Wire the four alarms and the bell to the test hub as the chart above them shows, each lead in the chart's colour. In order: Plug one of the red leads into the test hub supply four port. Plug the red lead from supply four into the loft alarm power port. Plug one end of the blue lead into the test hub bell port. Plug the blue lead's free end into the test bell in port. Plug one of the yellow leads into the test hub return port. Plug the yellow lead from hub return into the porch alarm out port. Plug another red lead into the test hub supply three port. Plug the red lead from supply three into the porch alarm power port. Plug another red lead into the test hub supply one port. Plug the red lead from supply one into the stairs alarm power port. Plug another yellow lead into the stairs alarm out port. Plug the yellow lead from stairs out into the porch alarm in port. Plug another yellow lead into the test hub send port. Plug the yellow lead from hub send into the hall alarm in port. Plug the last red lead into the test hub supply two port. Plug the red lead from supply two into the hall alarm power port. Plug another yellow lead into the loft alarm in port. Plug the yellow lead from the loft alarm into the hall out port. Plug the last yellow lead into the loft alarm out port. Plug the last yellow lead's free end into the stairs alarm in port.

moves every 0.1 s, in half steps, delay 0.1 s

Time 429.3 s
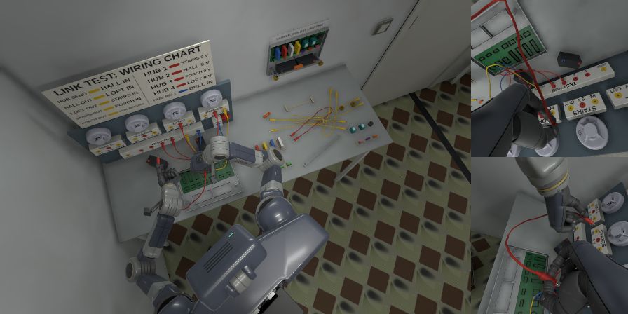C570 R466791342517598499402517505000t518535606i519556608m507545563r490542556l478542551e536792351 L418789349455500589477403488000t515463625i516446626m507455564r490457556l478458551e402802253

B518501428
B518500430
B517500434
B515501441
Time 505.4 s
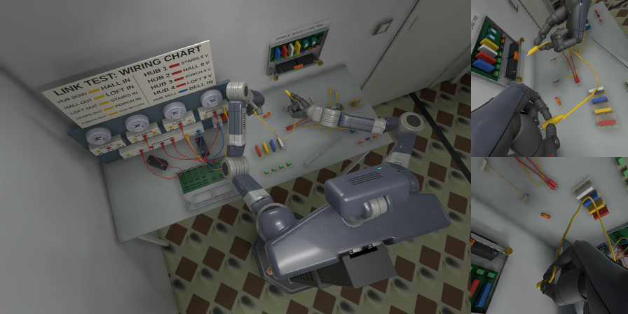C570 R545789423445500584478597485000t514538624i516555626m507544567r490542560l479541554e646765375 L502791404488598488428483432001t518466606i519445608m507455563r490457556l478458551e480782332

B491568534
B492568534
B492568533
B492566532
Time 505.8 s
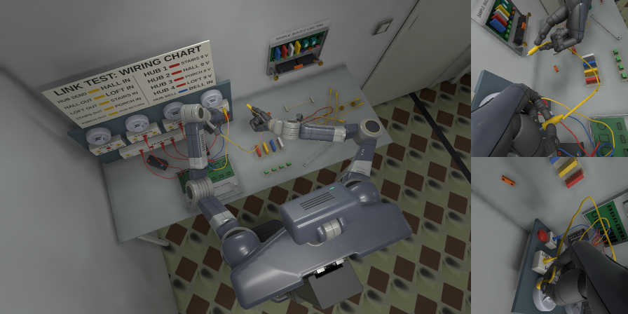C570 R502789405437500577480597483000t514538624i516555626m507544567r490542560l479541554e608765367 L461791382489599487436483425001t518466606i519445608m507455563r490457556l478458551e447782307

B492563531
B493560530
B494557528
B494553526
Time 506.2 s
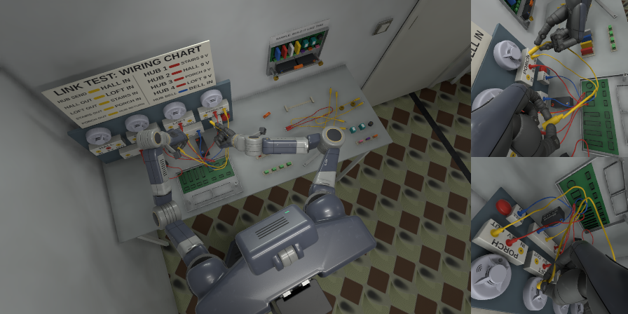C570 R468789387430501572482597482000t514538624i516555626m507544567r490542560l479541554e582765360 L429791360491599486442483420001t518466606i519445608m507455563r490457556l478458551e426782289

B494548524
B495542521
B496536518
B497530515
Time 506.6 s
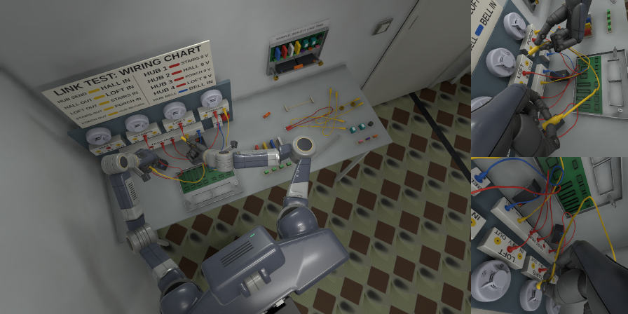C570 R437789367425501566483597480000t514538624i516555626m507544567r490542560l479541554e551765349 L401791338492599485449483416001t518466606i519445608m507455563r490457556l478458551e402782264

B498524511
B499517508
R504500501 B499510505
hold
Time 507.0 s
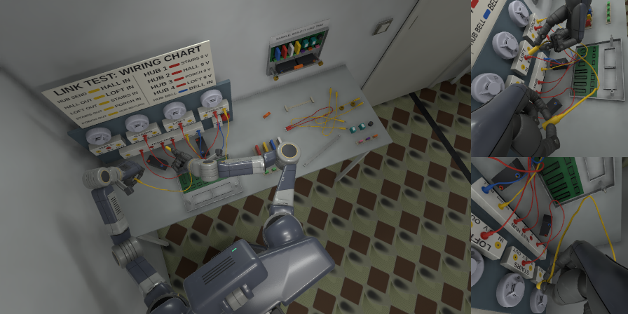C570 R426789359423501563484597480000t514538624i516555626m507544567r490542560l479541554e542765345 L390791328492599485452483414001t518466606i519445608m507455563r490457556l478458551e395782257

hold
hold
hold
hold
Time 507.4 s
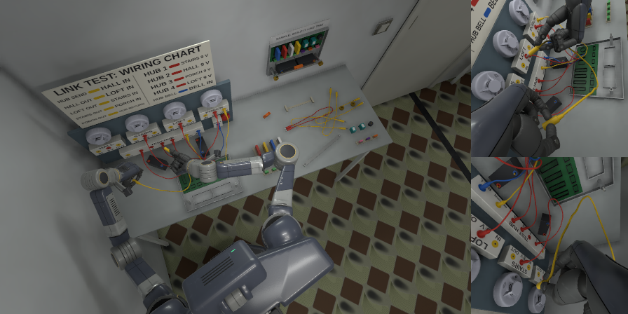C570 R426789359423500563484597480000t514538624i516555626m507544567r490542560l479541554e542765345 L391791328492598485452483414001t518466606i519445608m507455563r490457556l478458551e395782256

hold
hold
hold
hold
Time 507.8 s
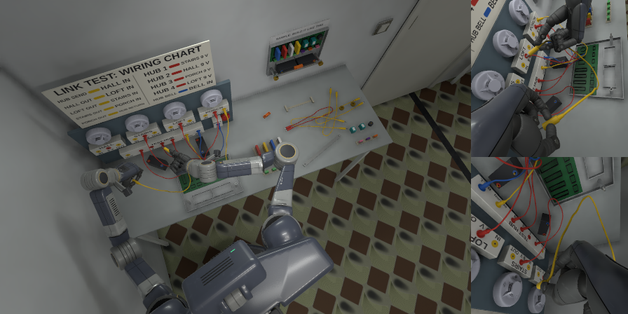C570 R426789359423500563484597480000t514538624i516555626m507544567r490542560l479541554e542765345 L390791328492599485452483414001t518466606i519445608m507455563r490457556l478458551e395782256

hold
hold
hold
R500500497500502500500 L500500497
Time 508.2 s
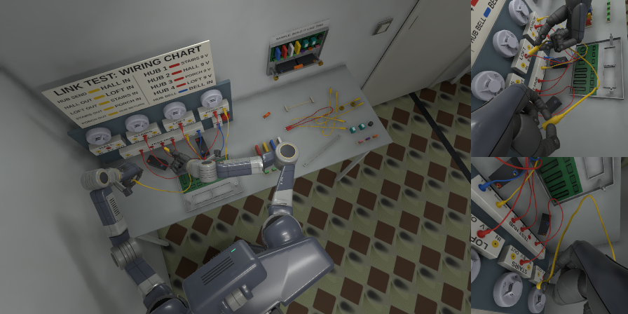C570 R426789359423500563484597480000t514538624i516555626m507544567r490542560l479541554e542765345 L391791328492599485452483414001t518466606i519445608m507455563r490457556l478458551e395782256

R492510497498508503500 L491512499
R482524494495518506500 L478528499
R466546493490534510500 L458554499
R450566491487548515500i501493498r500500499 L443574501
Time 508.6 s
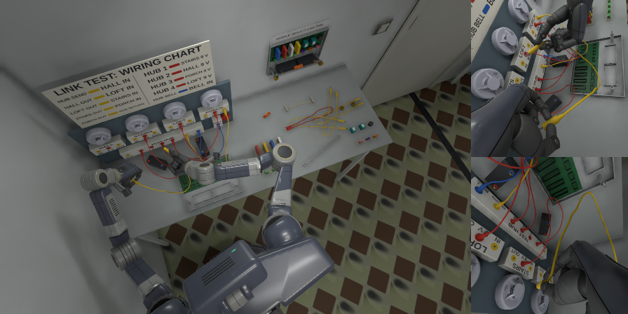C570 R423793359430500571478595479000t514538624i516555626m507544567r490542560l479541554e533772345 L387795328492599485452483414001t518466606i519445608m507455563r490457556l478458551e394784255

R441574489485556517500t501508498l500500499 L436582500
R440574491485556517500t501509498i501492498m500500499 L440578501
R448564504488548516500i501491497m500501498r499500498 L456558500
R459550519492536511500t502510497r499501498l500500499 L474534498
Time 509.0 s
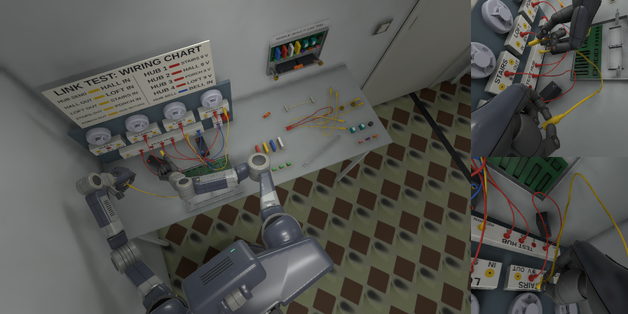C570 R413807359459502591461590480000t514539625i516555626m507544567r490542559l478541554e514783339 L375811329493598484452483414001t518466606i519445608m507455563r490457556l478458551e394786253

R469530542495520506500m500501498l500501498 L491514499
R476516557
R479508564499500502500r500500499 Lt500488494i503514490
R479508559
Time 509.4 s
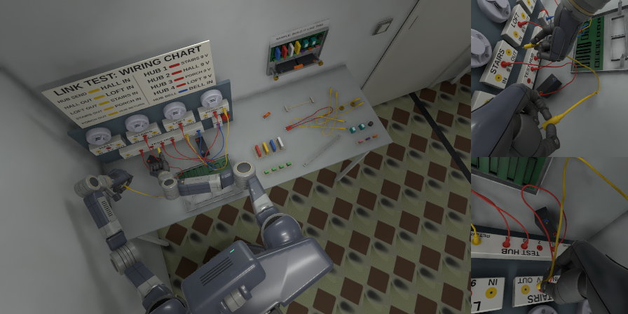C570 R405816369475504597453587485000t514539625i516555626m507545564r490543557l478542552e502785333 L371816329492599485452483414001t518466606i519445608m507455563r490457556l478458551e394786252

R486504544
R493500527
R498498513
hold
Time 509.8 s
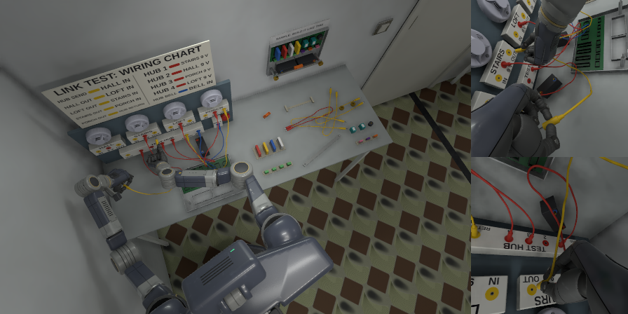C570 R402817377475504597453587484000t514539625i516555626m507545564r490542557l478542552e500784333 L371816329492599485452483414001t518466606i519445608m507455563r490457556l478458551e394786252

hold
hold
hold
hold
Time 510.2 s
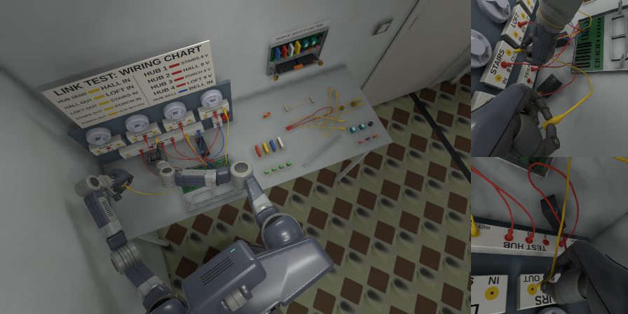C570 R401817378475504597453587484000t514539625i516555626m507545564r490542557l478542552e500784333 L371816329492599485452483414001t518466606i519445608m507455563r490457556l478458551e394786252

hold
hold
R502498501
R500498507
R498498513
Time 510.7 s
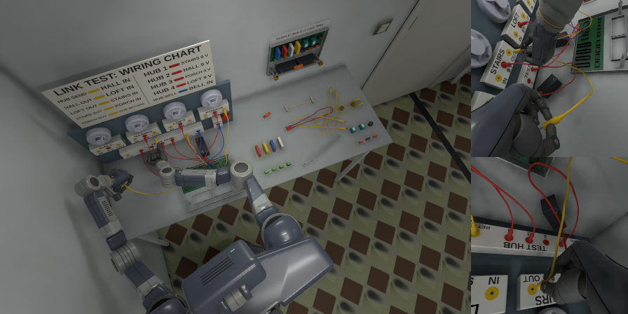C570 R401817378475504597453587484000t514539625i516555626m507545564r490542557l478542552e500784333 L371816329492599485452483414001t518466606i519445608m507455563r490457556l478458551e394786252

R498498516497500500500
R498498516
R498496513
R499496509
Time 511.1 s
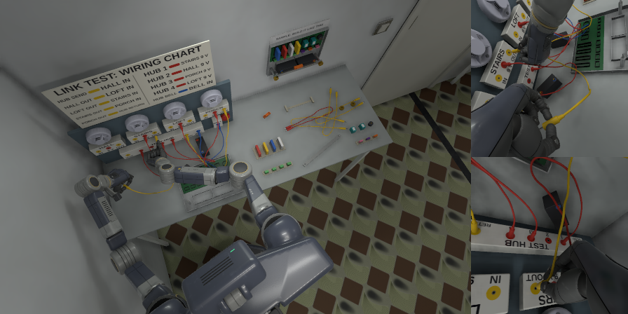C570 R400817382475506597453587483000t514539625i516555626m507545564r490542557l478542552e499783333 L371816329492599485452483414001t518466606i519445608m507455563r490457556l478458551e394786252

R500498507
R500498507
hold
R502498501
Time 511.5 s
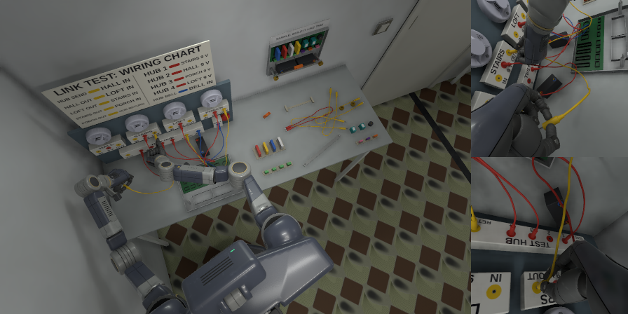C570 R399817384475506597453587483000t514539625i516555626m507545564r490542557l478542552e498783332 L371816329492599485452483414001t518466606i519445608m507455563r490457556l478458551e394786252

hold
hold
R502498504
R501498508
R499498514
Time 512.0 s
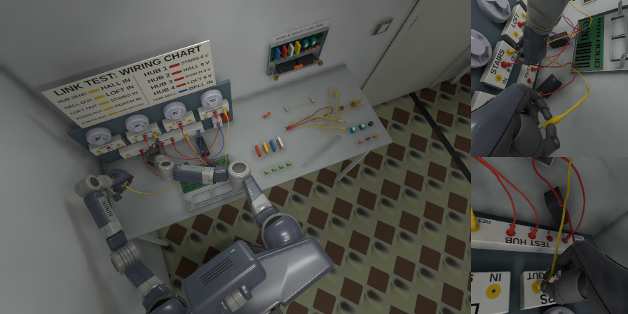C570 R399817384475506597453587483000t514539625i516555626m507545564r490542557l478542552e498783332 L371816329492599485452483414001t518466606i519445608m507455563r490457556l478458551e394786252

R499498519
R498498520
R500498524
R501496526
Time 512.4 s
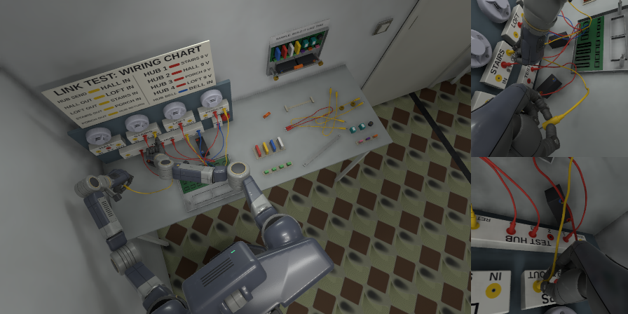C570 R398817386475506597453586482000t514539625i516555626m507545564r490542557l478542552e497782332 L371816329492599485452483414001t518466606i519445608m507455563r490457556l478458551e394786252

R501496526
R500498520
hold
hold
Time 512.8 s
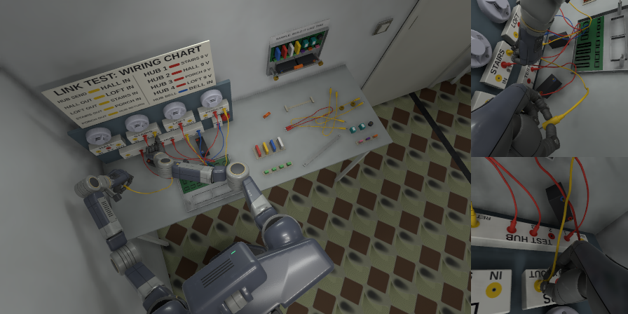C570 R398817387475506597453586482000t515539625i516555626m507545564r490542557l478542552e496782332 L371816329492599485452483414001t518466606i519445608m507455563r490457556l478458551e394786253

R503498510
R504498501
R505498496e500494503
R505498496
R505498496
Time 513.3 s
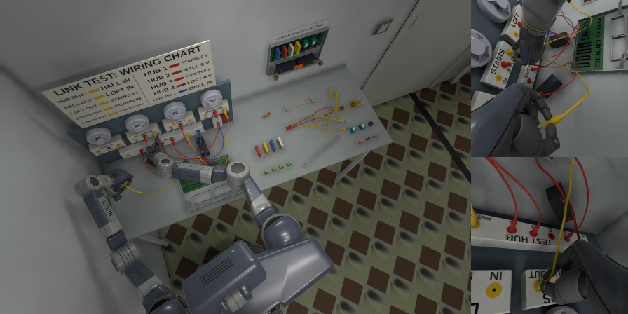C570 R398817387475506597453586483000t515539625i516555626m507545564r490542557l478542552e497781332 L371816330492599485452483414001t518466606i519445608m507455563r490457556l478458551e394786253

hold
Rt501508498i501493498
Rt501506498i501494498m500499501r500500501l501499501
Rm500499502r500499502l501499502
Rm500499503r500499503
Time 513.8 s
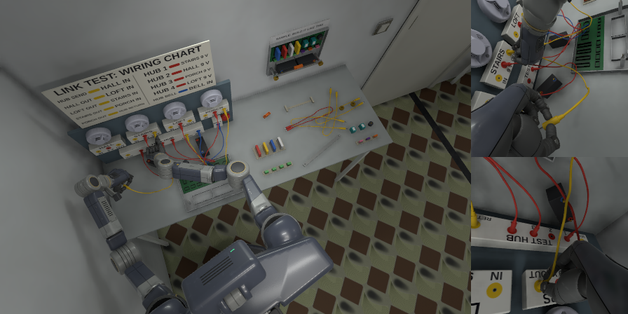C570 R399817387475506597453587483000t514538625i516556626m507545565r490542557l478541552e497781332 L371816329492599485452483414001t518466606i519445608m507455563r490457556l478458551e394786252

Rt501505499i501496499
Rt501498500i500503500m500499503r500500503l501499503
Rt501490500i499510500m500498504r500500504l500499504
Rt501487499i499512499m500498504r500500504
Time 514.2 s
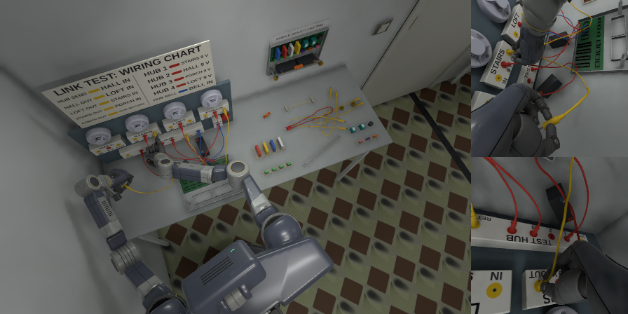C570 R398817386475506597453587483000t515537625i516557626m507543568r490541561l479540555e497781332 L371816329492599485452483414001t518466606i519445608m507455563r490457556l478458551e394786252

Rm500499503r500500502l500500503
Rm500500502r500500502
Rt500498500
Rm499501501l500500501
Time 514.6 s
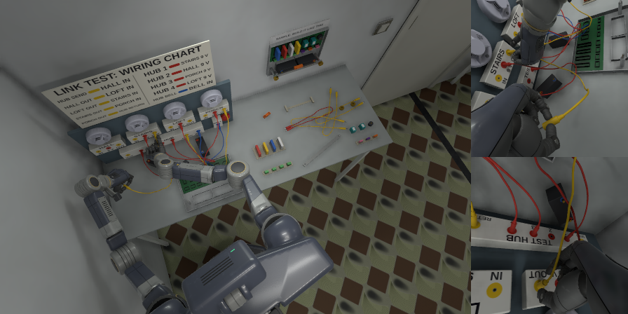C570 R399817386475506597453587483015t515525624i515568625m507542572r490541564l479540559e497781332 L371816329492599485452483414001t518466606i519445608m507455563r490457556l478458551e394786252

R502498494m499501501r500499501l500499501
R505496486m500501501r500499501
R507494473m500501501r500499502
R511492458m500501501r500500501
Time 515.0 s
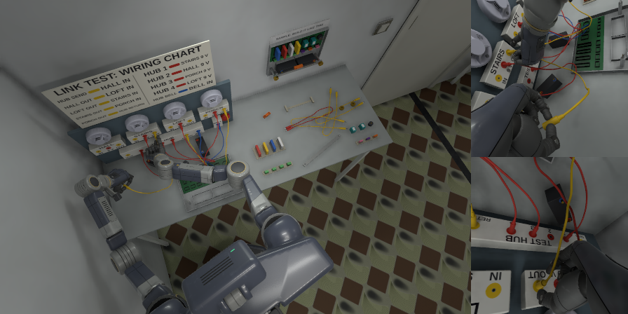C570 R399817385475506597453586483016t515525624i515569625m506543573r490540566l478539560e498782333 L371816329492599485452483414001t518466606i519445608m507455563r490457556l478458551e394786252

R511486444
R515478435500498500500
R521472434503492500500
R529468437505482496500
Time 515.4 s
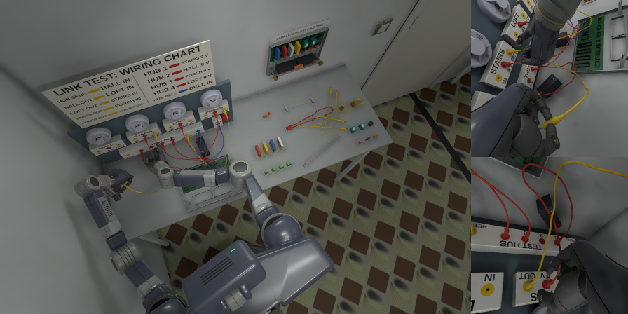C570 R401813372473505596453587482016t515525624i515569625m506544574r490540566l478539560e502783334 L371816329492599485452483414001t518466606i519445608m507455563r490457556l478458551e394786252

R542466446508468496500e563494529
R553464457510454493500
R562462466513446492500
R562462469513440492500
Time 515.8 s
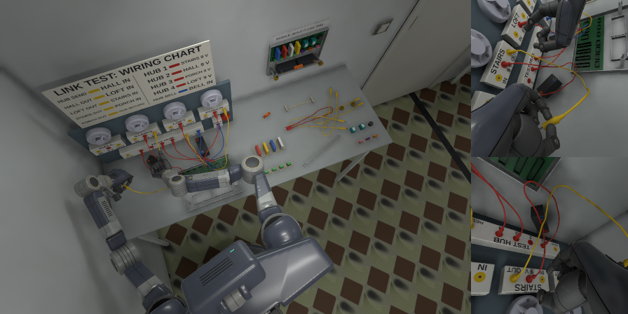C570 R409806360448501585463590476016t515525624i515569625m506544574r490540566l478539560e521781341 L371816329492599485452483414001t518466606i519445608m507455563r490457556l478458551e394786252

R562464469514438491500 L512496504500498500500
R561462467514440491500 L525494513498496496500
R556464467513442492500 L546492526496492492500
R550470465511444491500 L569486540495486486500
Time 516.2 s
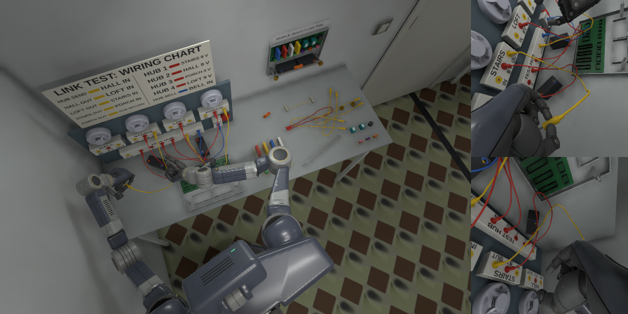C570 R420799353419499558479594473016t515525624i515569625m506544574r490540566l478539560e540771344 L374816331494598484453483413001t518466606i519445608m507455563r490457556l478458551e394786254

R538480458509454494500 L584484551495484484500
R520498445507470497500 L589484555495484484500
R500514431504482498500 L579486547495484486500
R486520423 L557490534497488490500
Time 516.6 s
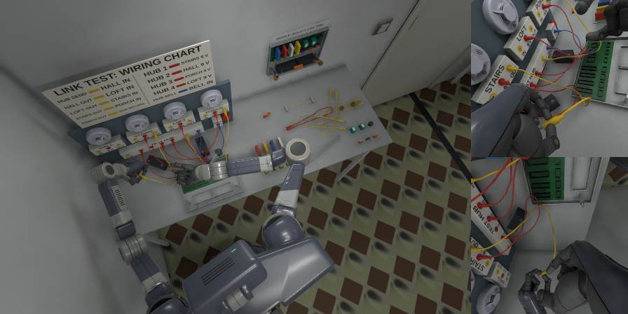C570 R428795342404500528492596474016t515525624i515569625m506544574r490540566l478539560e552754344 L391813342507598479461483409001t518466606i519445608m507455563r490457556l478458551e401784262

R483518428 L534494517497494493500
R486510448
R492502470 Lt500488495i503514489
hold
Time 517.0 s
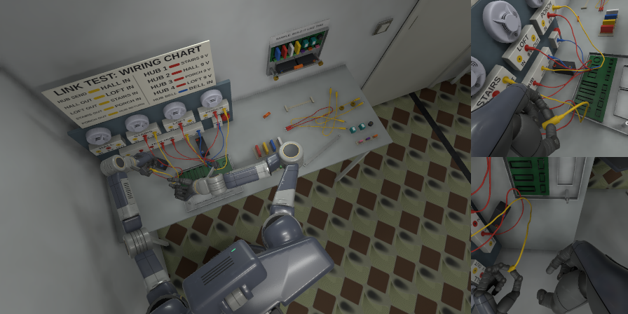C570 R424799327403500525494596475016t515525624i515569625m506544574r490540566l478539560e545764345 L400811347513597477466483408001t518466606i519445608m507455563r490457556l478458551e405782266

hold
L501498498
hold
hold
